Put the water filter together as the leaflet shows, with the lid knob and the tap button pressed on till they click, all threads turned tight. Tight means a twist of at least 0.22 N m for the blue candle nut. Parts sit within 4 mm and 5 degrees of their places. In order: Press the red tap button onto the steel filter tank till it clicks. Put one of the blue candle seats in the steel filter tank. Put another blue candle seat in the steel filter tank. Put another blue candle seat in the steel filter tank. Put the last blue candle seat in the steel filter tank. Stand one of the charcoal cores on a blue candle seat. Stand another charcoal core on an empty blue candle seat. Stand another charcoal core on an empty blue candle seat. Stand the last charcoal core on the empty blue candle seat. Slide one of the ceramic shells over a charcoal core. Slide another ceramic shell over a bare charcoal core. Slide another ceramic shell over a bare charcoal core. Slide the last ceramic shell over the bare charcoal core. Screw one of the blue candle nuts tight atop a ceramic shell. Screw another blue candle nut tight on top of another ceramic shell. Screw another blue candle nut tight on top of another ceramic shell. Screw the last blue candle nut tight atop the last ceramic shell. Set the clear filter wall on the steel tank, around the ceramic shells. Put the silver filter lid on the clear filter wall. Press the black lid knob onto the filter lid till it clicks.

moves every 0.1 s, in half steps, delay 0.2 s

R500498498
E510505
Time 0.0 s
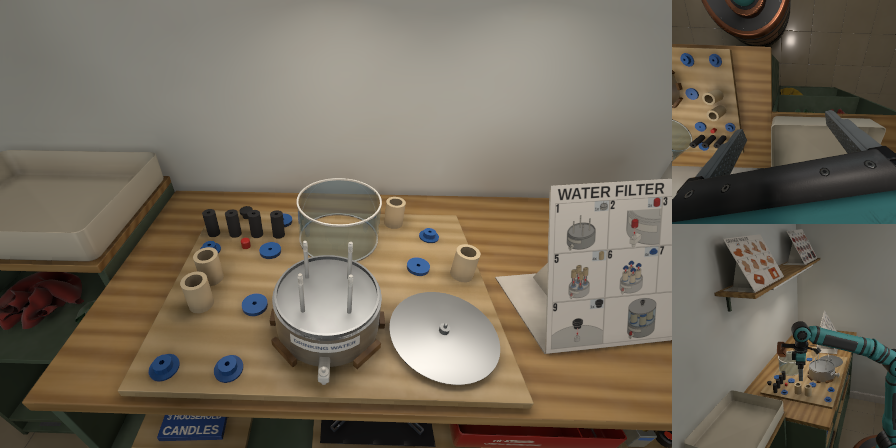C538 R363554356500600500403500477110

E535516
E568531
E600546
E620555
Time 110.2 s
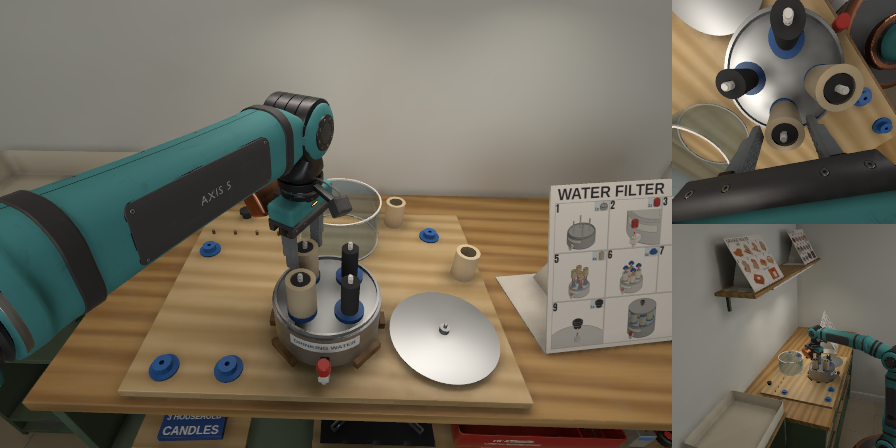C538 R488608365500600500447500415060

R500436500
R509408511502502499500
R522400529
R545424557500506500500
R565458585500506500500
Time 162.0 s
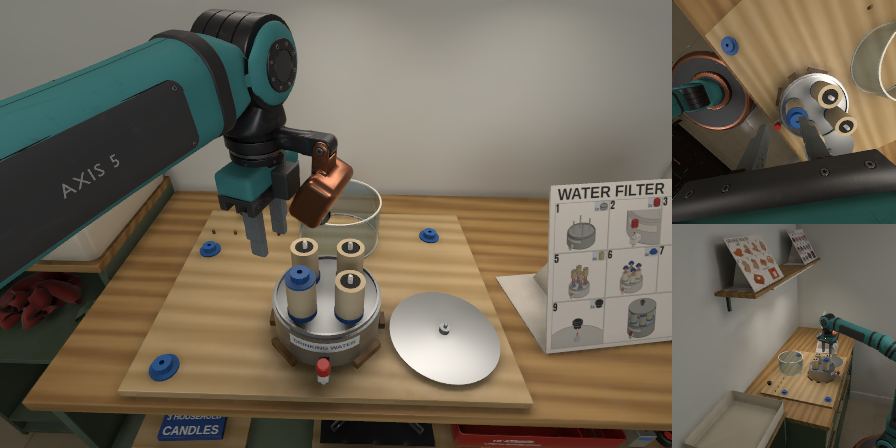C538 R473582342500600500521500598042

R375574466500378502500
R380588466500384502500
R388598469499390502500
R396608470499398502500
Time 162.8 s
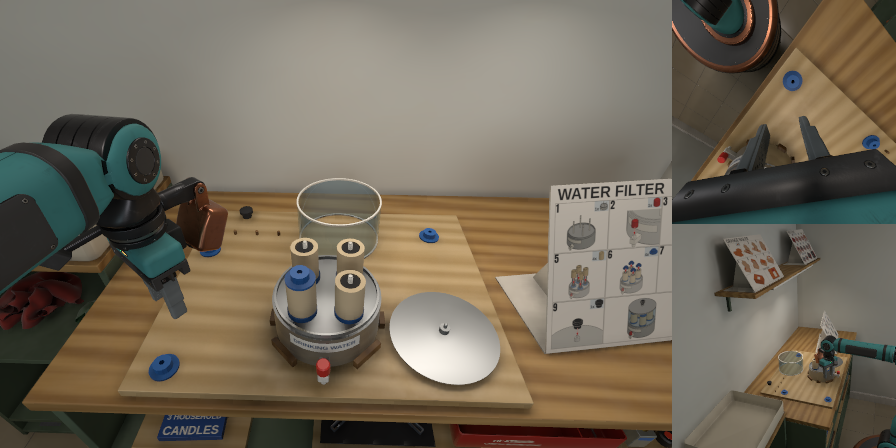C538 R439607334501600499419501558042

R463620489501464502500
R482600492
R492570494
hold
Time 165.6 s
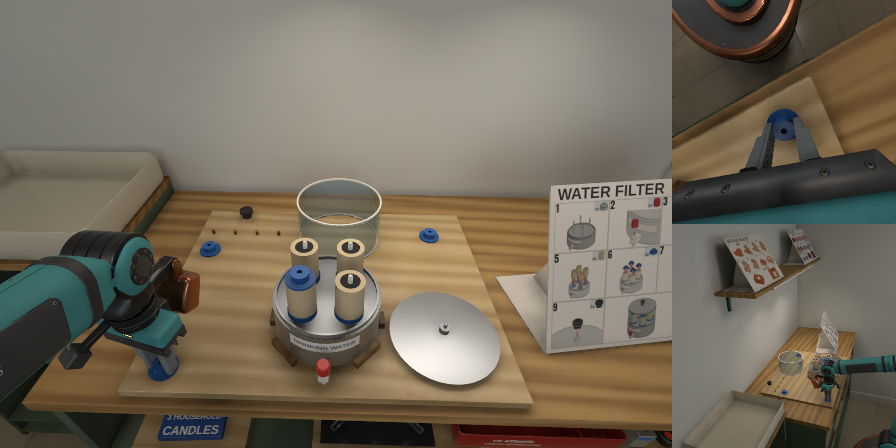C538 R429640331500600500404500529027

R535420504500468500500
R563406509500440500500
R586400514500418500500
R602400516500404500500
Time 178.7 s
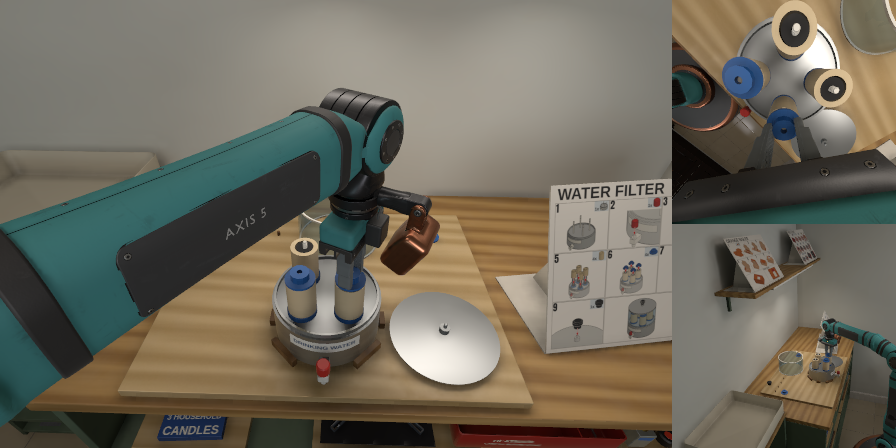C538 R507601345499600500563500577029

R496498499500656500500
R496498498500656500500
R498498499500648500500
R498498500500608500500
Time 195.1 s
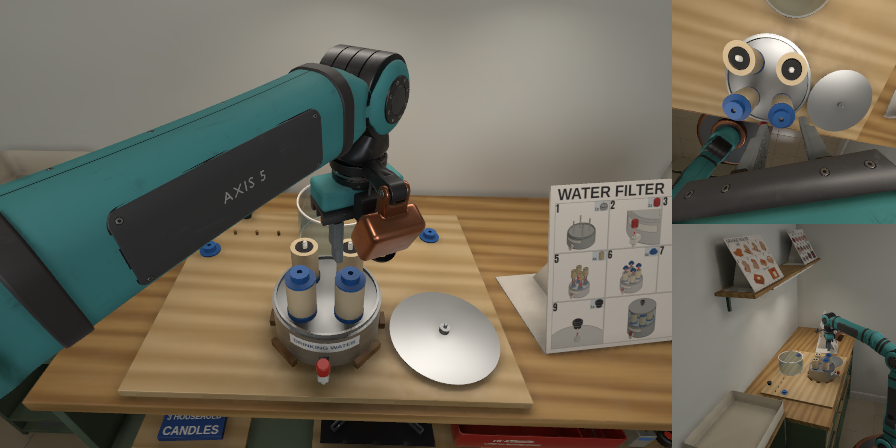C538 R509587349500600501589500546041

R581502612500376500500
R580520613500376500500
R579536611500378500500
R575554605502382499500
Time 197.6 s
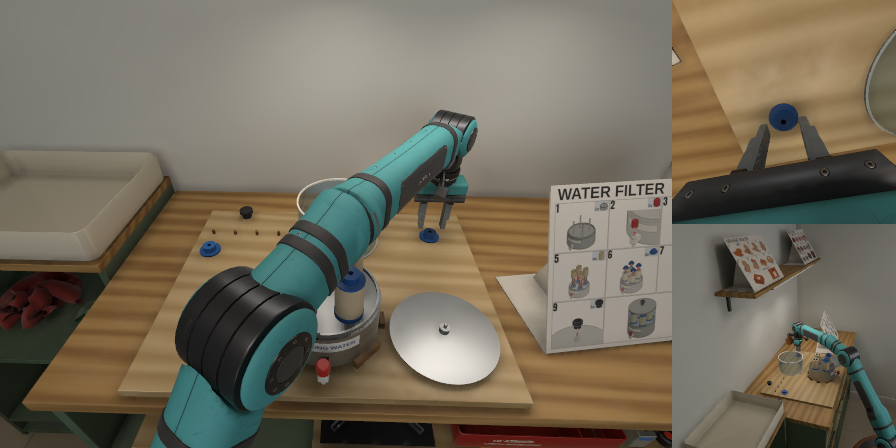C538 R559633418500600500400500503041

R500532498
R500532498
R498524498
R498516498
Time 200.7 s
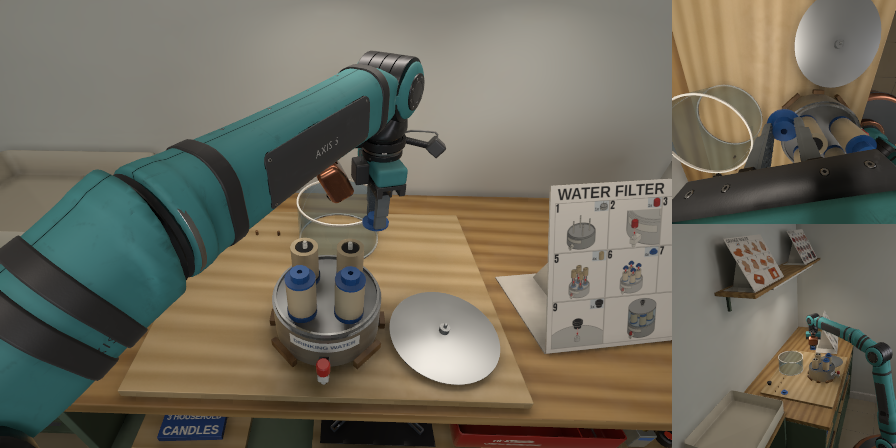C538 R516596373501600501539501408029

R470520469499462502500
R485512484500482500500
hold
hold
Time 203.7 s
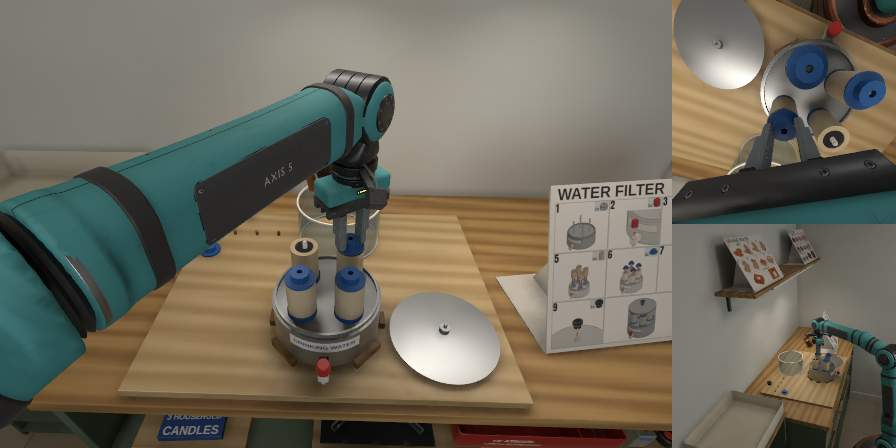C538 R508601364500600500406500467029

R496500498500656500500
R496500498500656500500
R497500497500656500500
R496498497500656500500
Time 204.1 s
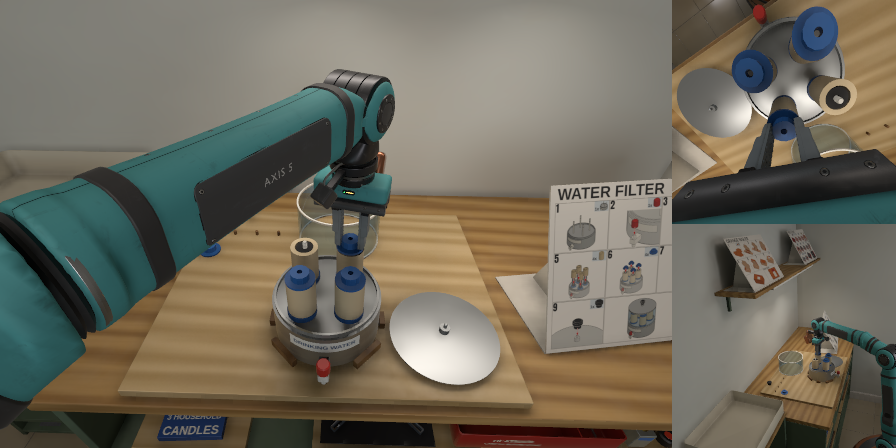C538 R508601365500600500412500548029

R497498497500656500500
R497498498500658500500
R496498498500658500500
R497498497500656500500
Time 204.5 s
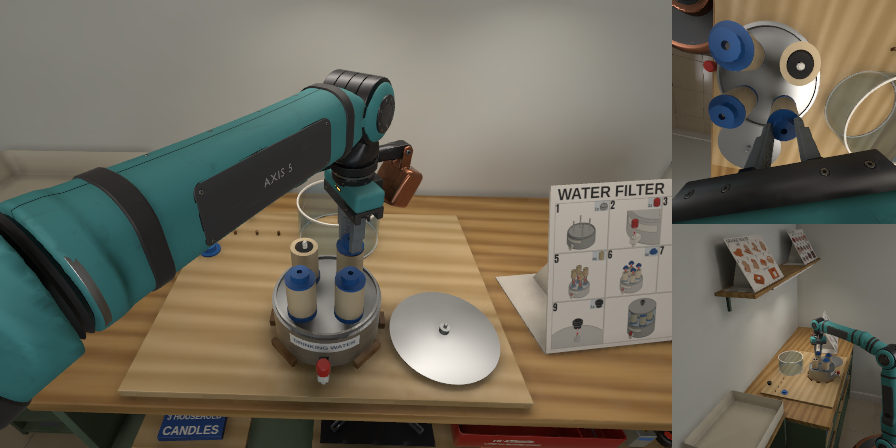C538 R508601365500600500477500597029

R498498498500656500500
R498498498500656500500
R497498499500656500500
R498498497500656500500
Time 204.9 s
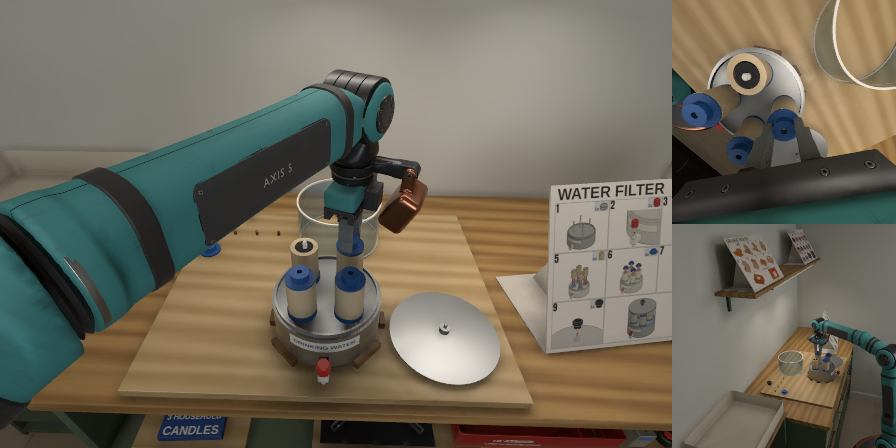C538 R508601365500600500557500582029

R497498497500656500500
R498498496500656500500
R499498497500648500500
R498498498500608500500
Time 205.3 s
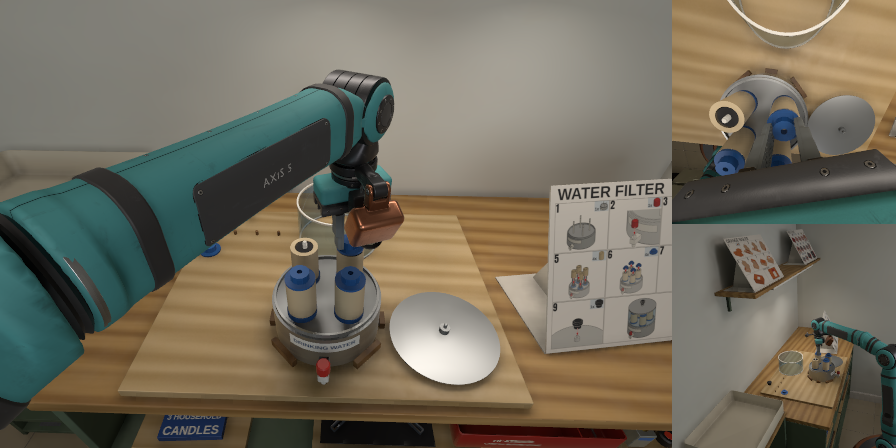C538 R508601365500600500599500512029

R498498498500564500500
hold
hold
hold
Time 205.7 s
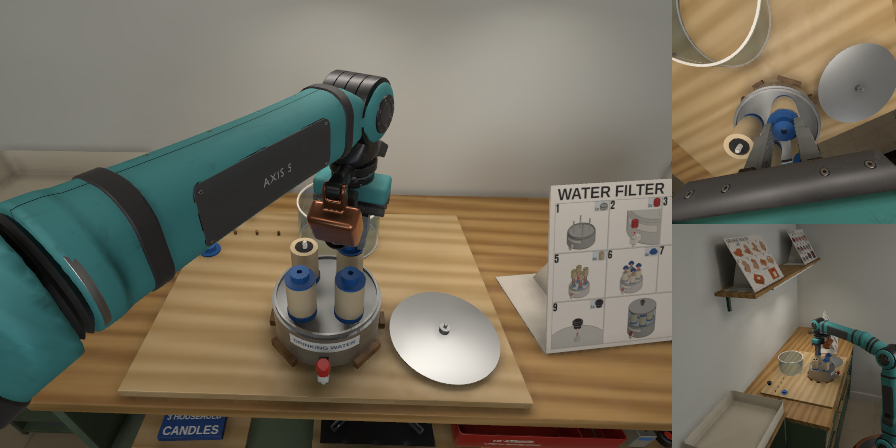C538 R508601365500600500594500467029

hold
R497498497500500500510
R497498497500500500507
hold
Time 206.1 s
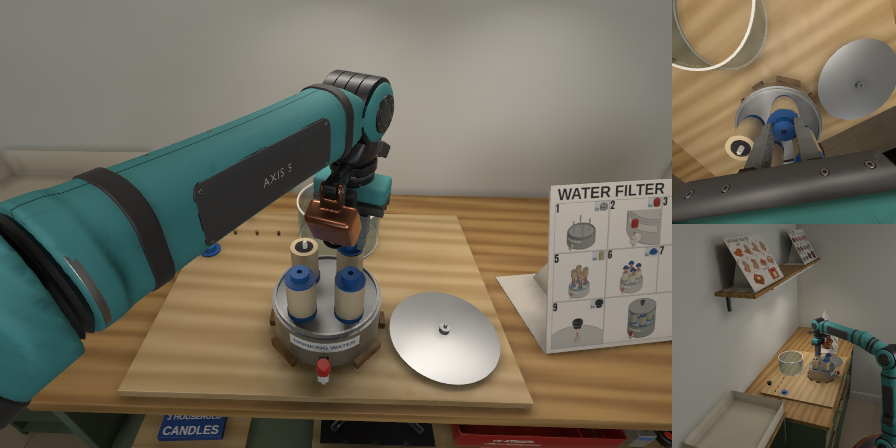C538 R508601365500600500593500465037

hold
R499496498500492500500
R499496498500452500500
R499496496500408500500
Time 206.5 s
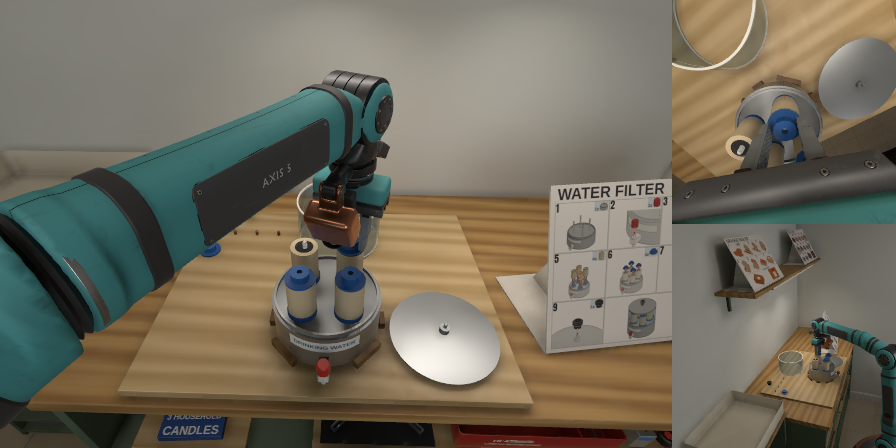C538 R508601365500600500594500465036

R499498496500372500500
R497498496500356500500
R498498498500348500500
R498496498500346500500
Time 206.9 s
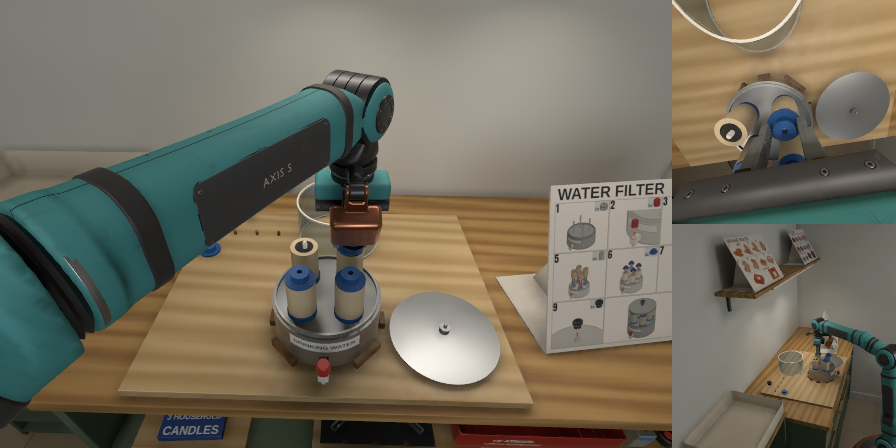C538 R508601365500600500598500521036

R499496497500346500500
R498496496500346500500
R497498497500346500500
R498498497500344500500
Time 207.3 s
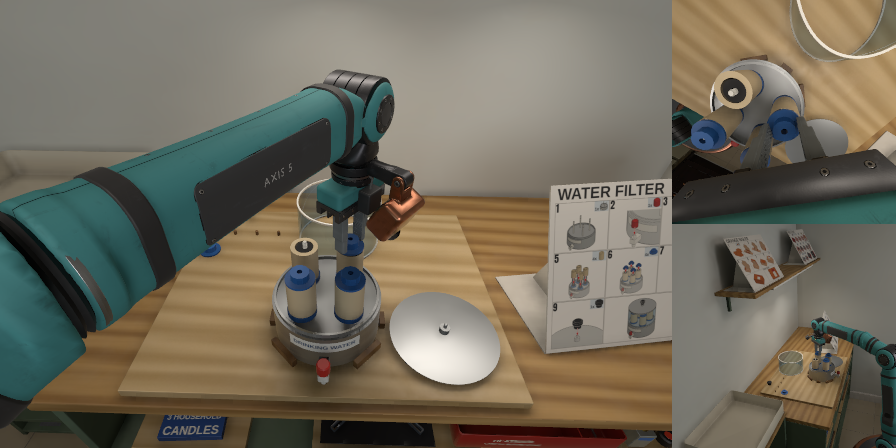C538 R508601365500600500550500586036

R499498498500344500500
R500496498502344500500
R498496498502346500500
R499496497502346501500
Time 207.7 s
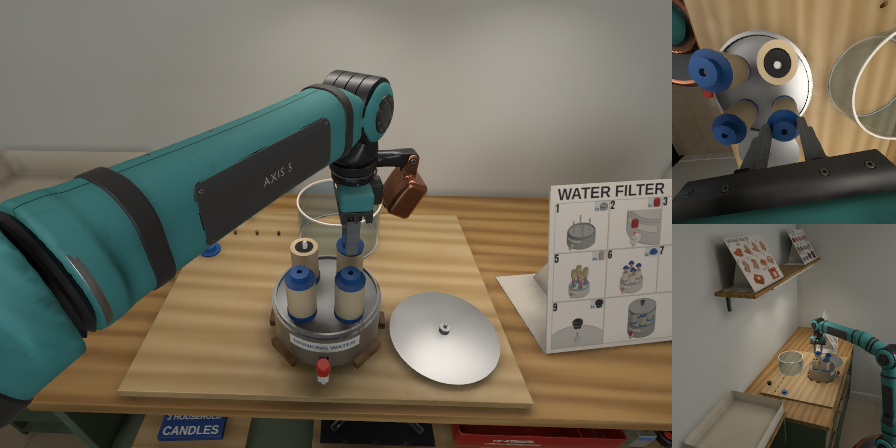C538 R508601365500600499479501598036

R498498496500346500500
R500498497500346500500
R498498497500346500500
R499496498500346500500
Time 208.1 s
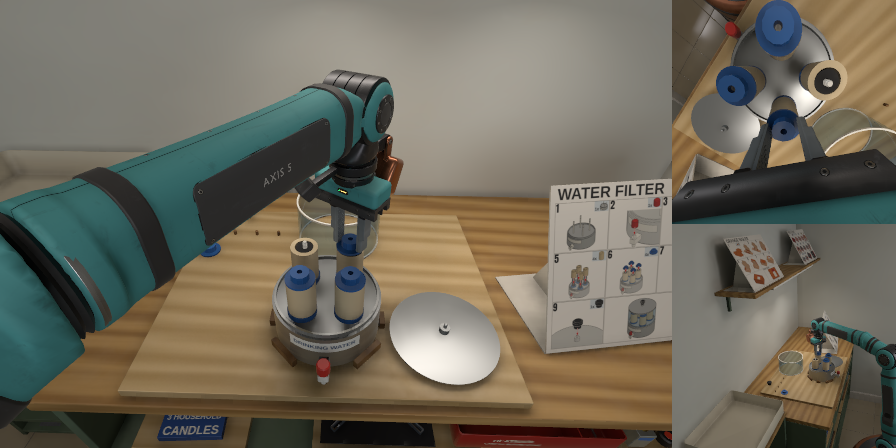C538 R508601365500600500409500541036

R500496498500344500500
R498496498500344500500
R498498498500344500500
R499498497500346500500
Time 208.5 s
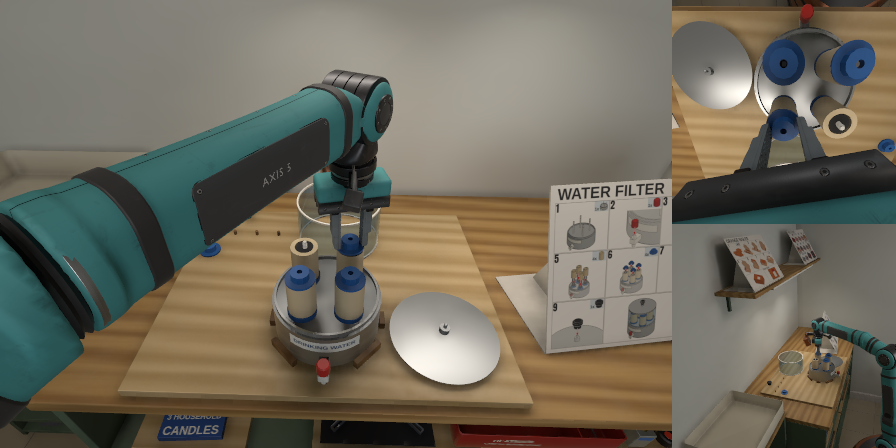C538 R508601365500600500409500460036

R500498497500346500500
R499496499500354500500
R498496497500392500500
R499496496500436500500
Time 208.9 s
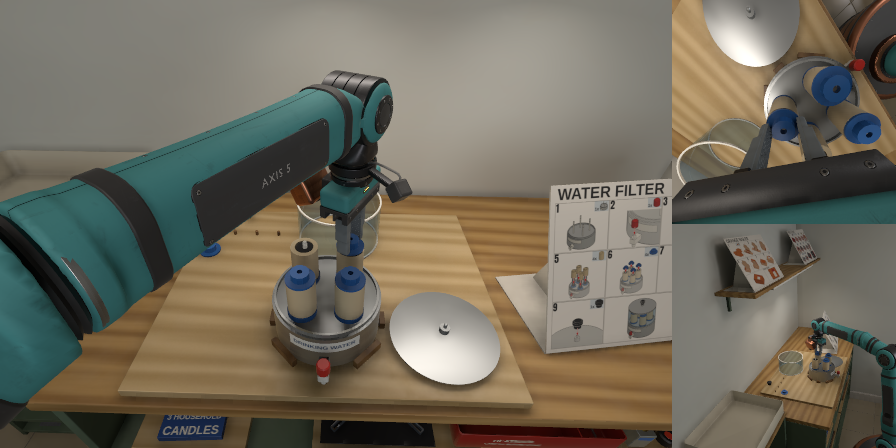C538 R508601365501600500468500405036

hold
R498498498500490500486
hold
hold
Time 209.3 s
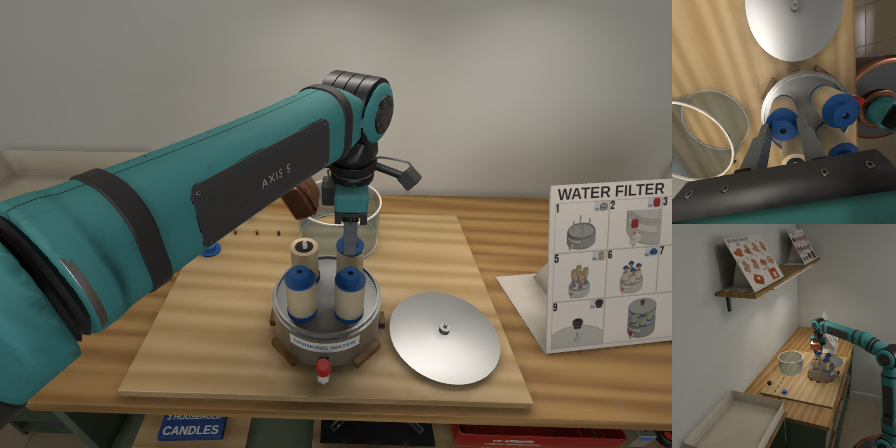C538 R508601364500600500495500400029

hold
R498498498500508500500
R498498498500548500492
R498498496500592500500
R498498496500628500500
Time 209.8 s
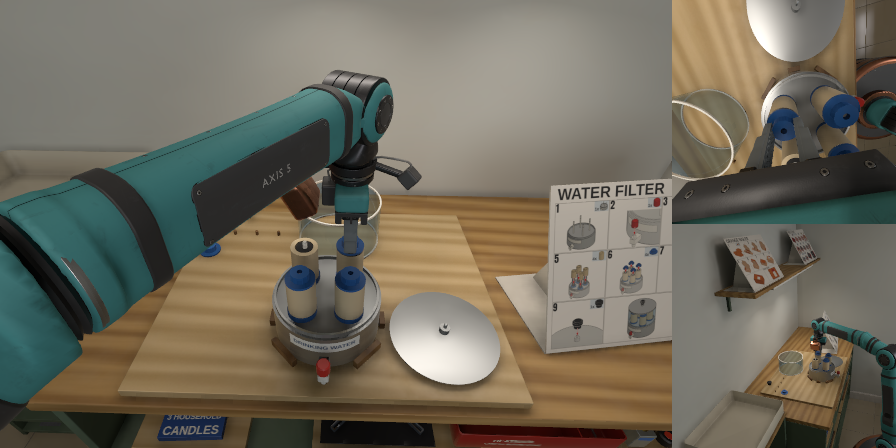C538 R508601365500600500495500400027

R497498497500644500500
R498498496500652500500
R498498497500654500500
R497498497500656500500
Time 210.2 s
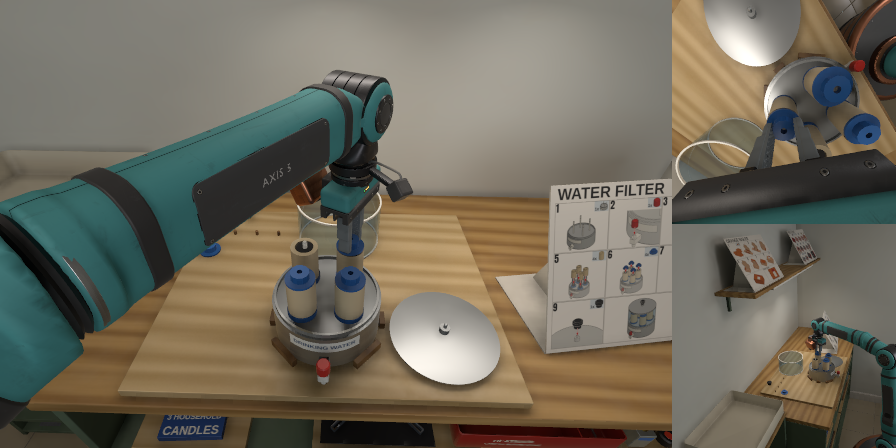C538 R508601365500600500442500418027

R498498496500656500500
R497498497500656500500
R497498496500654500500
R498498496500654500500
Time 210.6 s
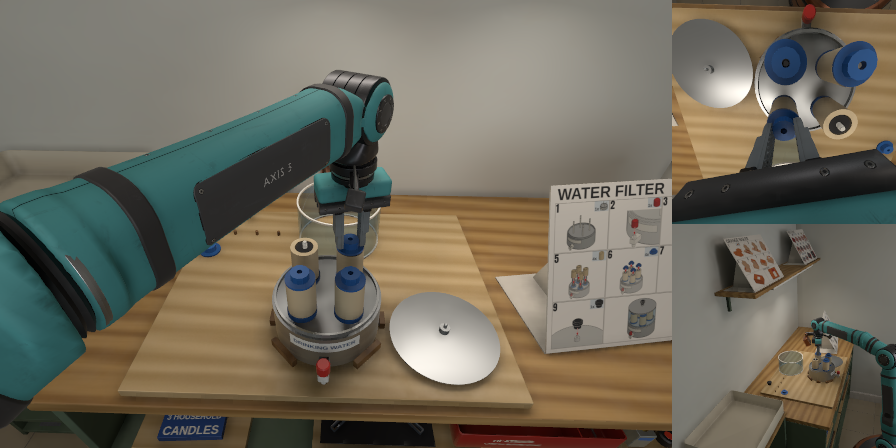C538 R508601365500600500400500499027

R497498497500654500500
R496498497500656500500
R497498497500656500500
R497498498500656500500
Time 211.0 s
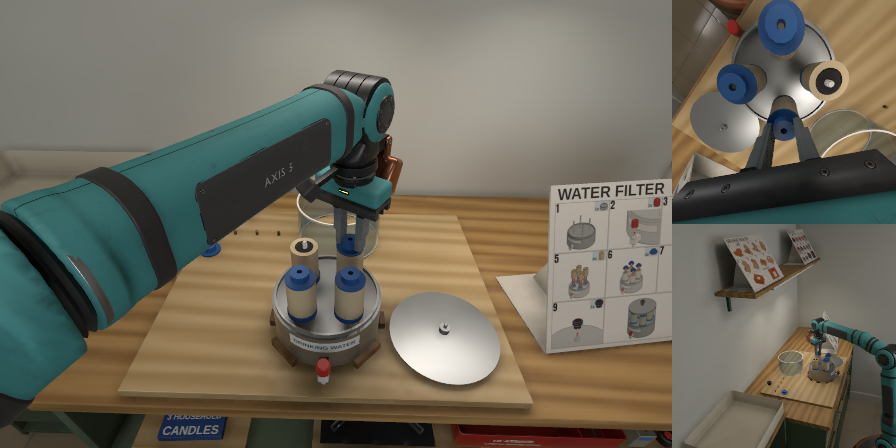C538 R508601365500600500432500573027

R497498496500656500500
R497498497500656500500
R496498498500656500500
R497498496500656500500
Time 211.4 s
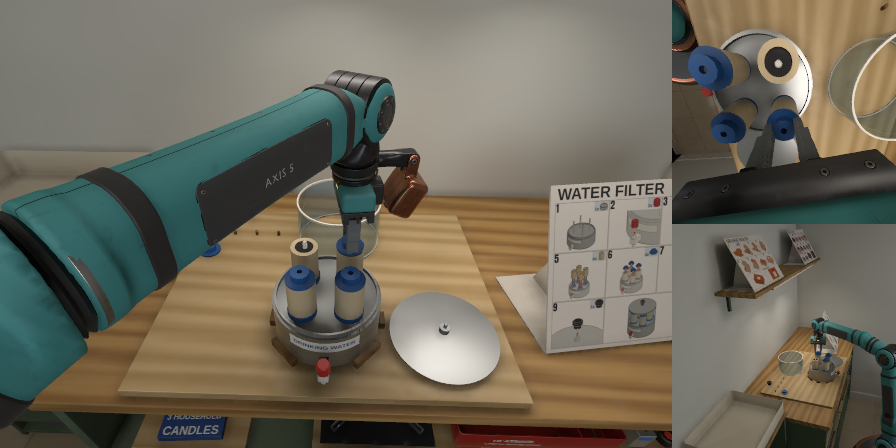C538 R508602365499600500509500600027

R497498497500654500500
R496498498500654500500
R497498497500654500500
R497498498500656500500
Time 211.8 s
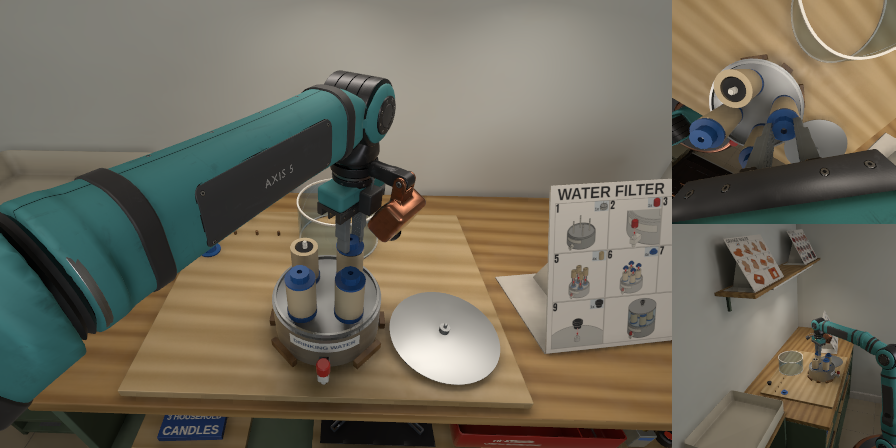C538 R508602365500600500580500560027

R497498497500648500500
R498498498500610500500
R498498498500564500500
hold
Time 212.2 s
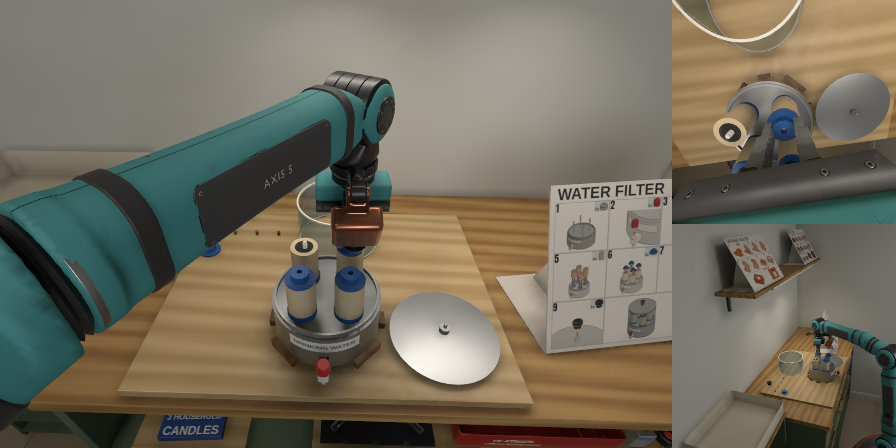C538 R508602365500600500600500492027

hold
hold
hold
R497498499500500500510
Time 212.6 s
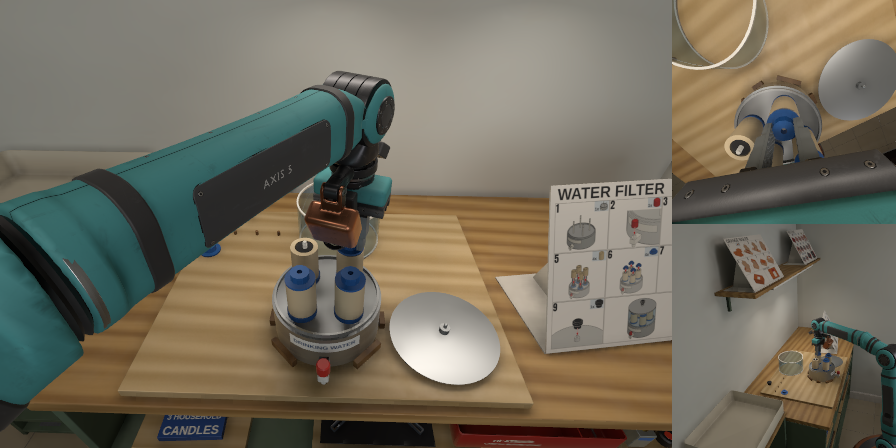C538 R508602365500600500594500465027

R497498499500500500509
R499496496500492500500
R499496496500454500500
R499496496500408500500
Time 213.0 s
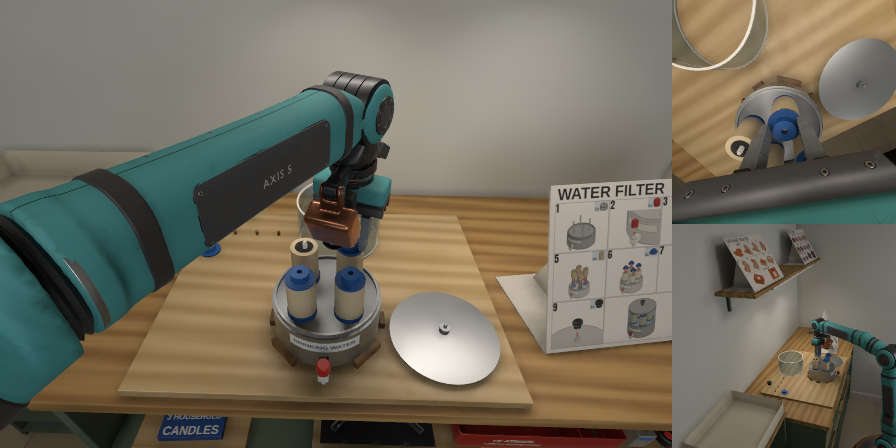C538 R508602365500600500594500465036

R499496498500372500500
R500498498500354500500
R498498498500348500500
R498498498500346498500
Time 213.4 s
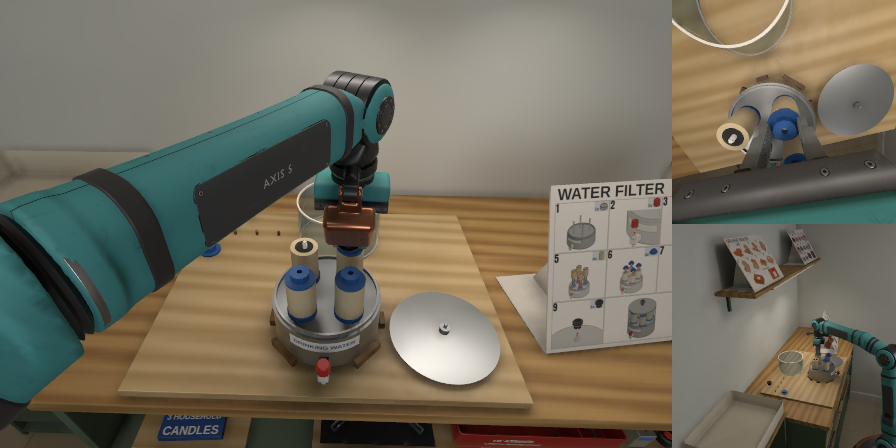C538 R508602365499600500599501511036

R497496497501346498500
R498496496501346498500
R497496497500346500500
R499498498500346500500
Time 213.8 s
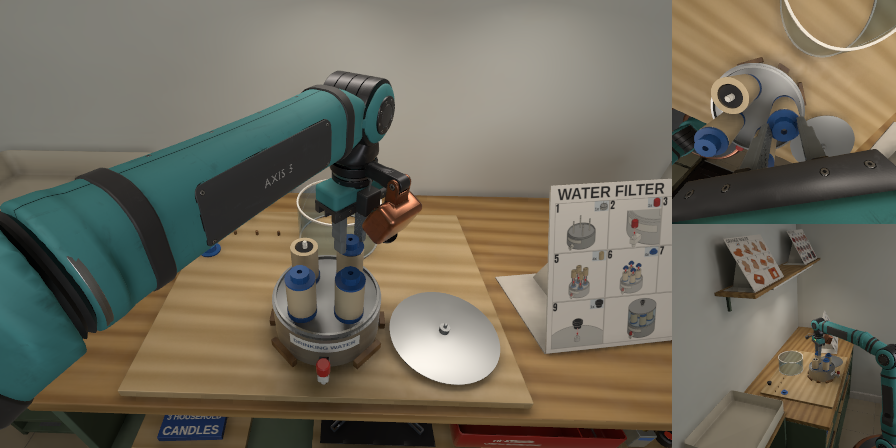C538 R508602365500600500559500581036

R499498498500344500500
R498498498500344500500
R498496496500344500500
R499496497500346500500
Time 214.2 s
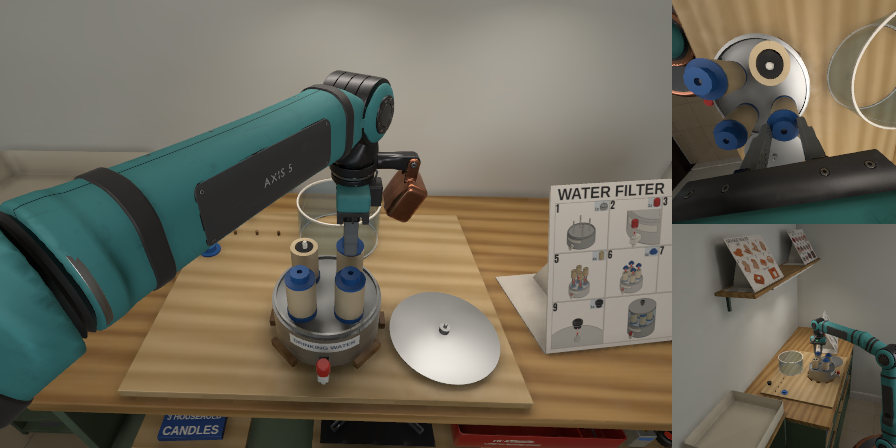C538 R508602365500600499479500598036

R499496497502346501500
R499498499501346501500
R498498497500346500500
R498498496500346500500
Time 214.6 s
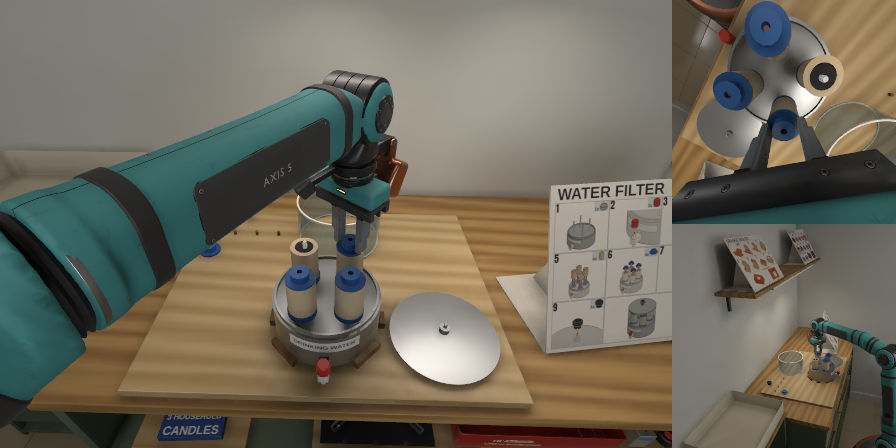C538 R508602365500600499414500550036

R499496496500344500500
R500496498500344500500
R498496498500344500500
R499498497500346500500
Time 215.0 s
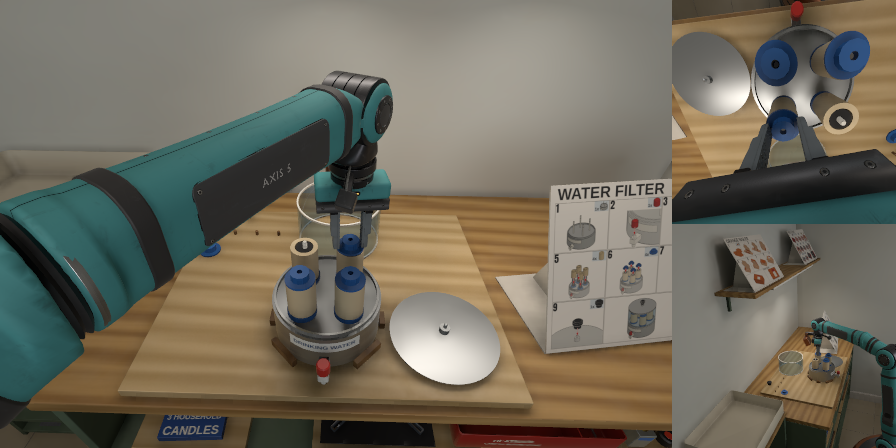C538 R508602364500600500405500469036

R498498499500346500500
R499498499500354500500
R499496498500392500500
R499496496500436500500
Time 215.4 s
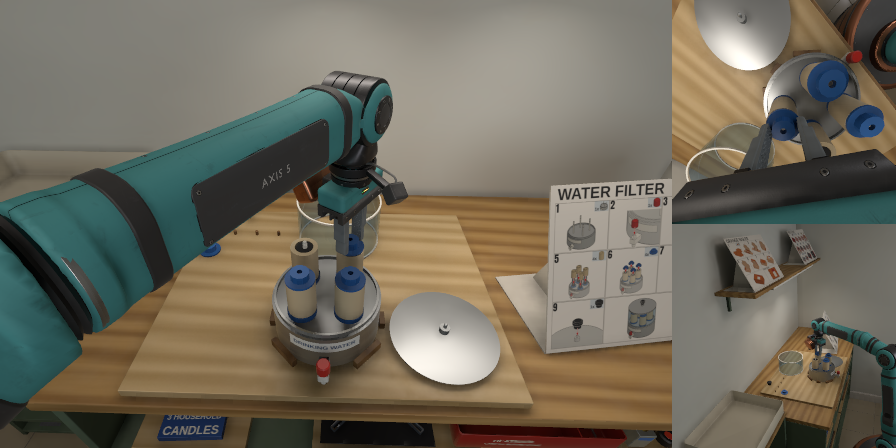C538 R508602365501600500459500409036

hold
R498498498500490500485
R498498498
hold
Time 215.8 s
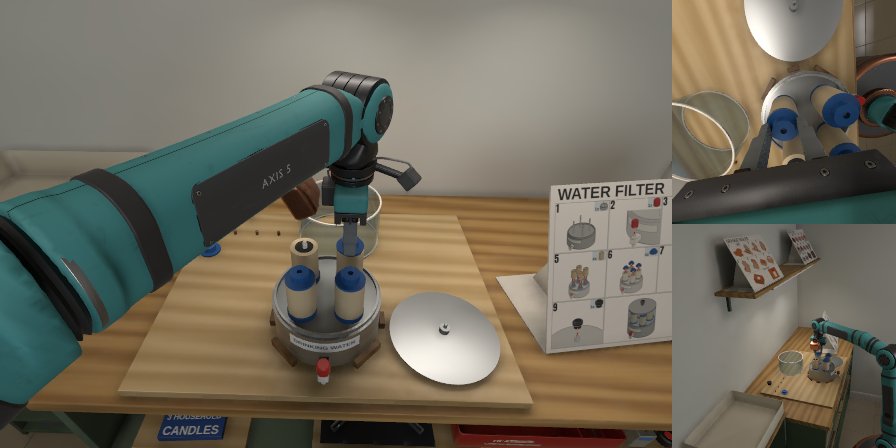C538 R508602364500600500495500400034

hold
R498498498500508500500
R498498498500548500490
R498498498500592500500
R498498496500628500500
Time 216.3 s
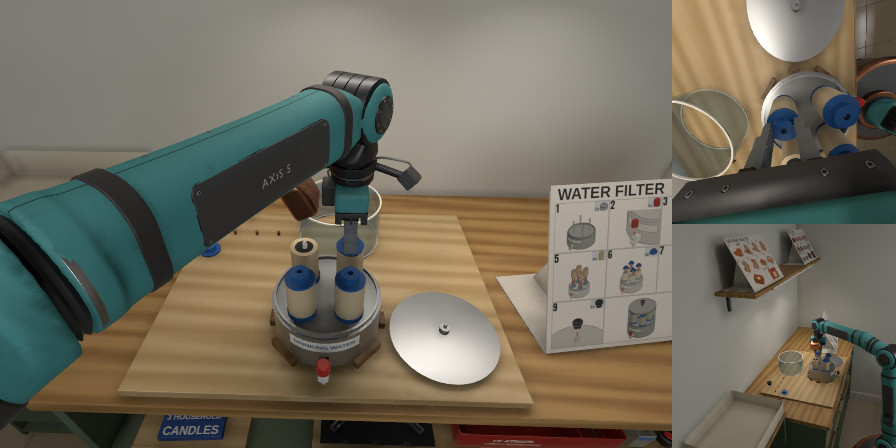C538 R508602365500600500494500400029

R497498497500644500500
R498498496500652500500
R498498497500654500500
R497498497500654500500
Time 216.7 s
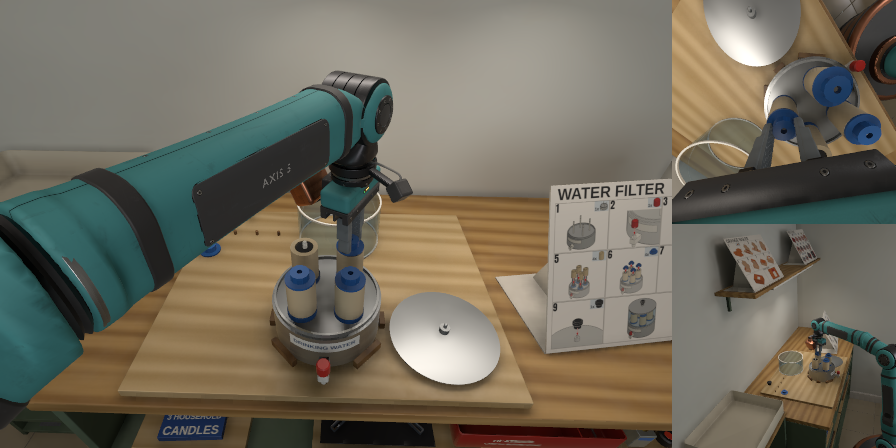C538 R508602365501600500434500425029

R498498496500654500500
R497498497500654500500
R497498496500656500500
R498498496500656500500
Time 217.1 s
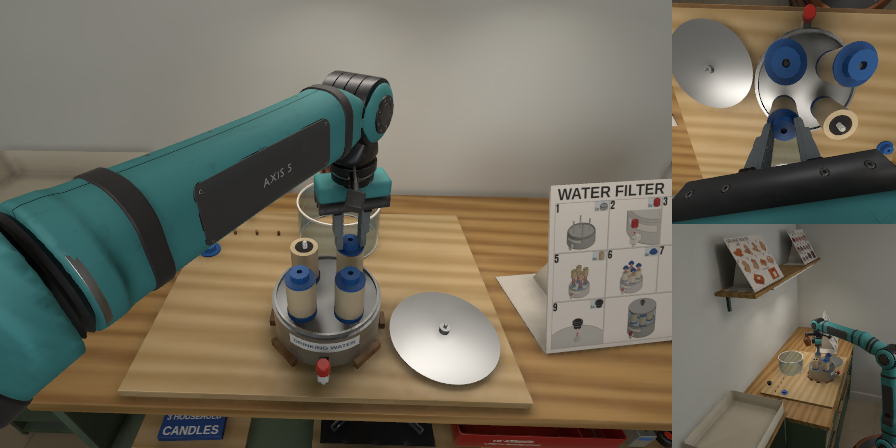C538 R508602365500600499400500498029

R497498497500656500500
R496498497500654500500
R497498497500654500500
R497498498500654500500
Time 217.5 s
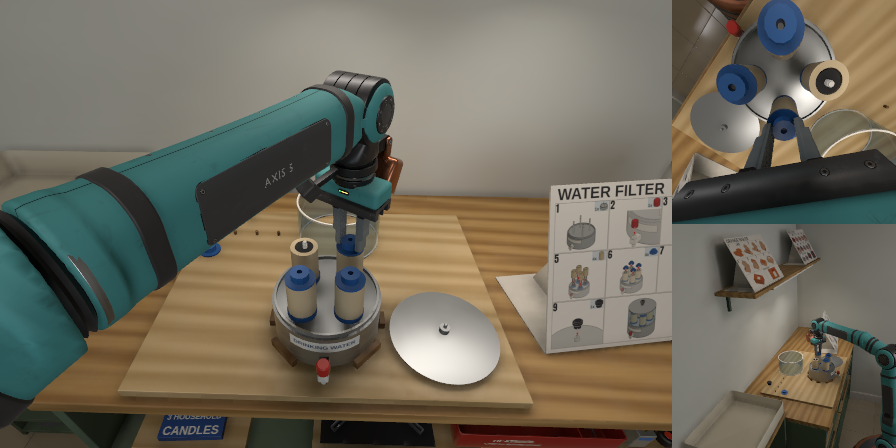C538 R508602365500600499432500573029

R497498496500656500500
R497498497500656500500
R496498498500656500500
R497498496500654500500
